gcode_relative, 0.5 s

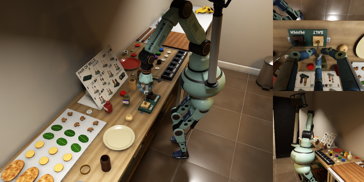R 352 323 143, 0 1 -100, 79 61 0, 19, tips 0 -17 146, 15 8 147, -15 9 146. Base. Camera 344 1495 1088, 5 -78 -63, -100 -5 -1

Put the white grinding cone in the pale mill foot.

G91 G1 X0.5 Y0.2 Z-60.6 A0.0 B0.0 C0.0 S4.1
